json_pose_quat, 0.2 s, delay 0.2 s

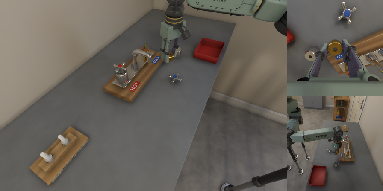R 704 -233 837, 1 0 -100, 34 94 0, 39. Base. Camera 445 286 1243, 40 -50 -77, -80 -60 -3
{"arm": {"position": [0.704, -0.233, 0.837], "rotation": [0.004, 0.174, 0.985, 0.000], "gripper": 0.039}, "base": [0.000, 0.000, 0.000]}

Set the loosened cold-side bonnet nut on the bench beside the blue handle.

{"arm": {"position": [0.688, -0.234, 0.787], "rotation": [0.001, 0.174, 0.985, 0.002], "gripper": 0.030}}
